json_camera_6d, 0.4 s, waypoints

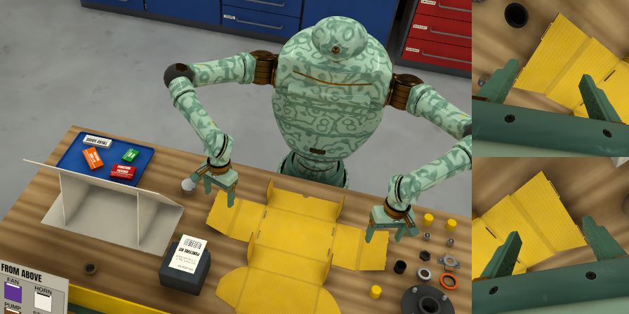R -52 124 1579, -1 75 66, -79 -42 46, 80. L 432 237 1485, -7 72 69, -99 1 -11, 80. Base. Camera 1359, 1 -67 -75
{"right": {"position": [-0.052, 0.124, 1.579], "rotation": [-0.616, 0.518, -0.593, -0.787, -0.416, 0.455], "gripper": 0.080}, "left": {"position": [0.432, 0.237, 1.485], "rotation": [0.088, 0.689, -0.720, -0.994, 0.009, -0.113], "gripper": 0.080}, "base": [0.000, 0.000, 0.000]}

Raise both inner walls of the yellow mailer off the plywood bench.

{"right": {"position": [-0.053, 0.128, 1.583], "rotation": [-0.611, 0.519, -0.598, -0.792, -0.399, 0.463], "gripper": 0.080}, "left": {"position": [0.433, 0.240, 1.489], "rotation": [0.080, 0.688, -0.721, -0.993, -0.008, -0.118], "gripper": 0.080}, "base": [0.000, 0.000, 0.000]}
